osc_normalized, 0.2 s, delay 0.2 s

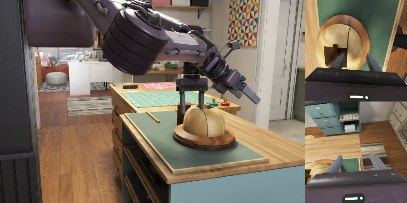R 579 -187 220, 78 -1 -63, -1 -100 0, 81. L 501 33 132, -1 -12 -99, -100 1 0, 61. Base. Camera 51 -925 382, 29 94 -20, 96 -29 1

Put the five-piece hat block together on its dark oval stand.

[-0.014, 0.228, -0.040, -0.002, 0.003, 0.160, -0.47, -0.021, 0.093, 0.235, -0.047, -0.002, 0.071, -0.11, 0.000, 0.000, 0.000]
